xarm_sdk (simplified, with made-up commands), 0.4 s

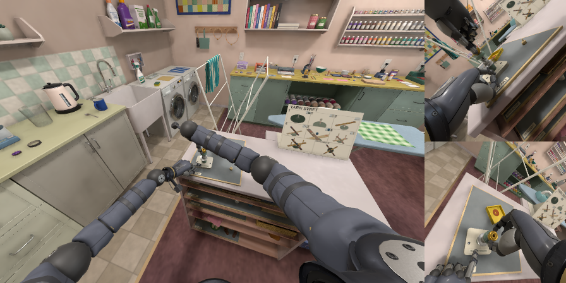R 667 -140 116, 0 0 -100, 65 -76 0, 13, tips 14 27 124, 15 67 125, 7 44 67, -10 40 59, -22 40 54. L 620 -57 3, 22 -33 -92, -53 75 -40, 0, tips 33 -78 95, 29 -110 121, 6 -40 64, -9 -37 59, -22 -37 54. Base. Head -17 40. Camera 128 -23 630, 73 -23 -64, -29 -96 0
right.set_servo_cartesian([667.0, -140.3, 116.2, -180.0, -0.2, 40.6])
right.set_gripper_position(117)
right.move_thumb(14.1, 27.2, 124.0)
right.move_index(15.2, 66.8, 124.6)
right.move_middle(6.8, 44.1, 67.0)
right.move_ring(-9.7, 40.2, 59.3)
right.move_little(-21.6, 40.3, 53.8)
left.set_servo_cartesian([619.9, -57.0, 2.9, -156.6, -0.5, -144.7])
left.set_gripper_position(0)
left.move_thumb(32.6, -77.9, 94.8)
left.move_index(28.8, -110.3, 121.5)
left.move_middle(5.6, -39.8, 64.3)
left.move_ring(-9.4, -37.1, 58.7)
left.move_little(-21.7, -37.4, 54.3)
base.move(0.0, 0.0, 0.0)
head.move(-17.1, 40.0)

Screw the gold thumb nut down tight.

right.set_servo_cartesian([669.1, -141.7, 113.3, -179.7, 0.0, 83.5])
right.set_gripper_position(132)
right.move_thumb(14.4, 26.1, 124.0)
right.move_index(15.4, 67.9, 124.7)
right.move_middle(6.8, 44.1, 67.2)
right.move_little(-21.3, 40.3, 54.0)
left.set_servo_cartesian([618.1, -54.2, -12.8, -159.6, -0.3, -144.9])
left.move_thumb(32.6, -78.5, 94.8)
left.move_index(26.8, -89.5, 126.5)
left.move_middle(5.6, -39.8, 64.2)
left.move_ring(-9.4, -37.2, 58.6)
left.move_little(-21.6, -38.0, 54.0)
head.move(-17.0, 40.0)
